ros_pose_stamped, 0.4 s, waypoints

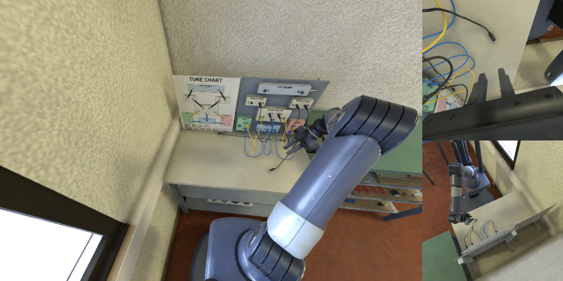R 486 -171 930, -10 49 -86, -98 -21 0, 24. Camera 19 161 1486, 66 7 -75, 11 -99 0
pose: {position: {x: 0.4859, y: -0.1713, z: 0.9296}, orientation: {x: -0.751, y: 0.607, z: 0.203, w: 0.165}}
gripper: {position: 0.0239}

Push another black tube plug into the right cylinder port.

pose: {position: {x: 0.4668, y: -0.1483, z: 0.8090}, orientation: {x: -0.827, y: 0.499, z: 0.220, w: 0.133}}
